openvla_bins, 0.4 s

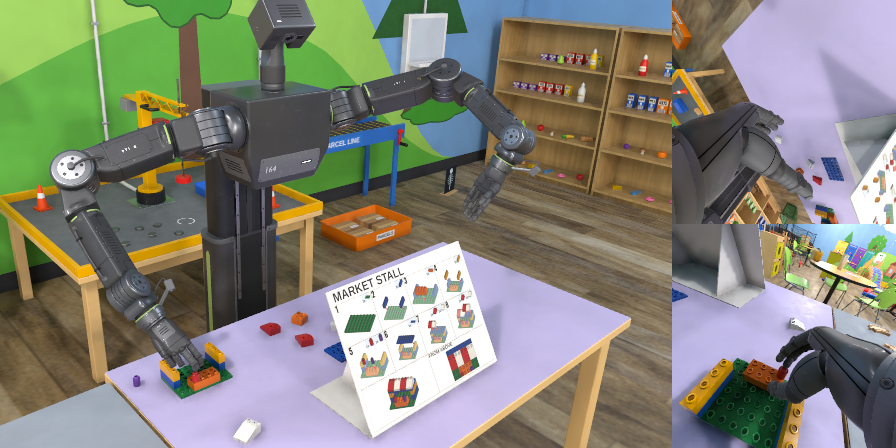R -311 295 1381, 30 76 57, 64 28 -71, 27, tips 13 19 104, 20 59 105, 6 59 105, -8 33 52, -18 32 49. L 359 -36 1628, -59 75 -30, 1 -37 -93, 81, tips 13 10 103, 18 -89 104, 3 -90 105, -11 -90 102, -24 -88 86. Base. Camera 865, 3 -93 -37

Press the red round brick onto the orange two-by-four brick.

128 132 130 128 128 128 89 128 128 129 128 128 128 127 128 129 127 128 129 128 128 128 128 128 128 128 128 128 255 128 128 128 128 128 128 128 128 128 128 128 128 128 128 128 128 128 128
